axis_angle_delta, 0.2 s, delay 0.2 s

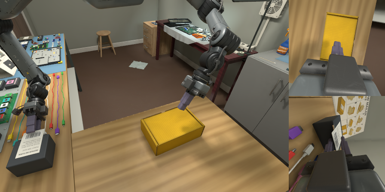R 283 -525 930, 94 -22 -24, 23 -6 97, 27. L 541 27 1003, 4 -57 -82, -98 12 -13, 0. Base. Camera 847 -343 1437, -66 40 -64, 53 85 0

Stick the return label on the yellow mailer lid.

right position: 0.0 0.0 -0.1; rotation: 0.60 0.75 0.27 0.1; gripper: 1.0
left position: 0.0 0.0 0.0; gripper: 0.1
base: 0.0 0.0 0.0
